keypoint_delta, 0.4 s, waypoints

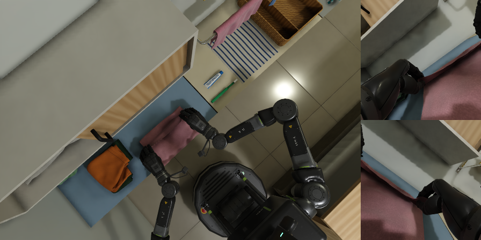R 15 1151 159, -55 69 46, -54 -72 44, 0, tips 16 44 122, 21 57 125, 4 57 125, -13 52 122, -28 54 109. L -150 1152 3, -41 69 59, 39 72 -57, 0, tips 15 -44 123, 21 -55 126, 4 -52 125, -13 -49 122, -27 -51 109. Base. Camera 1179, 0 99 12, 100 0 0

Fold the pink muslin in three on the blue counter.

R502491496515517489496496504t499486502i500506500m500506500r500511500l500511500 L503491500510515485499499501t500512502i500494500m500491501r500488500l500488500 B500500500
